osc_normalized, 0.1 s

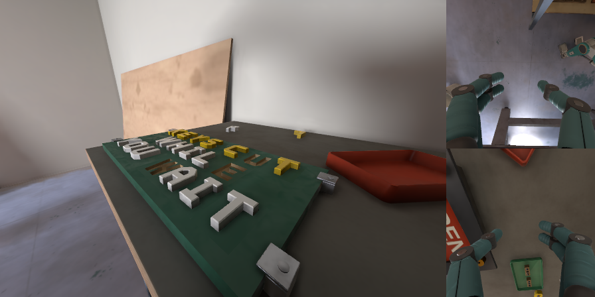R 396 -364 105, -1 -1 -100, 86 -51 0, 60, tips 0 -39 146, 12 38 146, -12 38 146. L 251 636 153, 0 0 -100, -43 -90 0, 56, tips 0 37 145, 12 -35 147, -12 -36 146. Base. Camera 183 31 131, 88 32 -34, 34 -94 0

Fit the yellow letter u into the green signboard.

[-0.027, -0.184, 0.000, -0.003, -0.004, -0.011, 0.04, 0.000, 0.000, 0.000, 0.000, 0.000, 0.000, 0.000, 0.000, 0.000, 0.000, 0.000, 0.000, 0.000, 0.000, 0.000, 0.11, 0.000, 0.000, 0.000, 0.000, 0.000, 0.000, 0.000, 0.000, 0.000, 0.000, 0.000, 0.000]
